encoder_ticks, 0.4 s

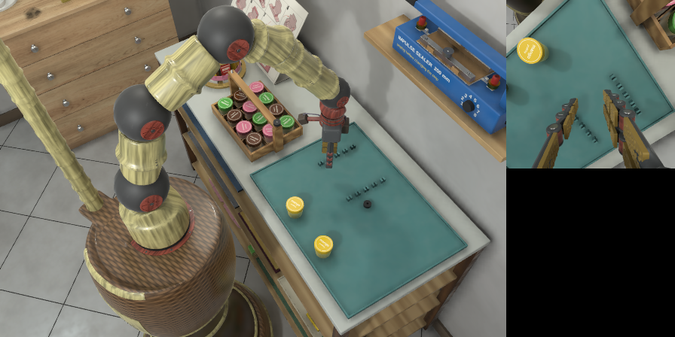R joints 24 16 37 92 1 35 34, 523 -221 966, 0 0 -100, 86 51 1, 44. Torso joints 312. Base. Camera -272 -652 2199, 42 40 -82, 60 -80 -8
2326,2231,2464,3100,2055,2441,2440,44,312,0,0,2048

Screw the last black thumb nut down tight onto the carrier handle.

2408,2288,2458,3047,2052,2439,2168,44,312,0,0,2048
